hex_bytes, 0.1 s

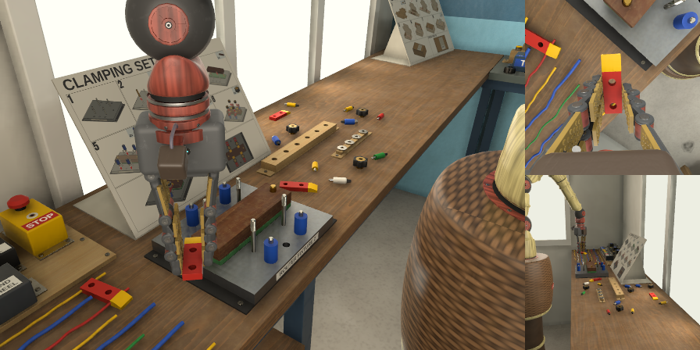R -91 339 416, -2 100 0, 99 2 12, 23. Base. Camera 460, 0 49 87, 100 1 0

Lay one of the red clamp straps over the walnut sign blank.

8918B27DE7EE7F166BE87800800800
